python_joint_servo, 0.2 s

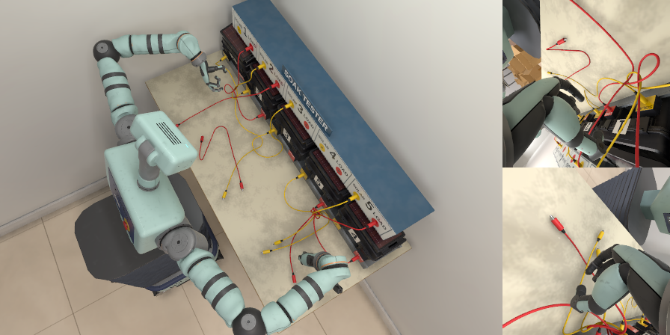R joints 125 107 -110 93 -80 101 -2, 492 -445 95, 52 11 -85, -74 55 -38, 12, tips 14 22 90, 14 57 92, 5 37 62. L joints 112 111 -89 112 -52 64 0, 533 304 174, 82 -43 -38, 58 58 58, 37, tips 12 -5 95, 12 -73 96, 5 -36 62. Torso joints 109. Base. Camera 207 -456 1265, 20 32 -93, 87 -49 2
right.servo_j([2.178, 1.860, -1.928, 1.619, -1.397, 1.756, -0.031])
right.gripper.move(0.012)
right.move_thumb(0.014, 0.022, 0.090)
right.move_index(0.014, 0.057, 0.092)
right.move_middle(0.005, 0.037, 0.062)
left.servo_j([1.963, 1.929, -1.560, 1.948, -0.903, 1.109, -0.008])
left.gripper.move(0.037)
left.move_thumb(0.012, -0.005, 0.095)
left.move_index(0.012, -0.073, 0.096)
left.move_middle(0.005, -0.036, 0.062)
torso.move(0.109)
base.move(0.000, 0.000, 0.000)

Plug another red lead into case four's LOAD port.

right.servo_j([2.167, 1.860, -1.915, 1.646, -1.344, 1.782, 0.213])
right.move_middle(0.005, 0.036, 0.062)
left.servo_j([1.915, 2.015, -1.597, 2.003, -0.769, 0.973, 0.099])
left.move_thumb(0.013, -0.005, 0.095)
left.move_index(0.013, -0.073, 0.096)
left.move_middle(0.006, -0.036, 0.062)
